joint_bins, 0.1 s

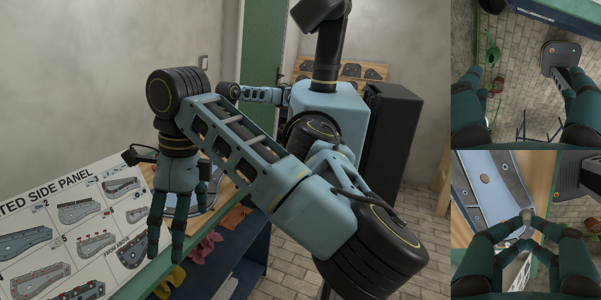R joints 36 73 -36 135 -93 87 70, 357 -212 988, 6 25 -97, -96 26 1, 6, tips 19 -10 131, 19 12 131, -19 5 130, -19 -6 130. L joints 104 107 -74 130 -73 115 -63, 272 409 1124, 0 0 -100, 0 -100 0, 112, tips 19 66 131, 19 -66 131, -19 -66 131, -19 66 131. Torso joints 724. Base. Camera 118 825 1444, 19 -90 -38, -97 -22 5

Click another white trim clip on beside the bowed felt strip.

133 107 114 122 113 133 138 0 128 128 128 128 128 128 128 128 128 128 128 128 128 128 128 128 128 128 128 255 128 128 128 128 128 128 128 128 128 128 128 128 128 128 128 128
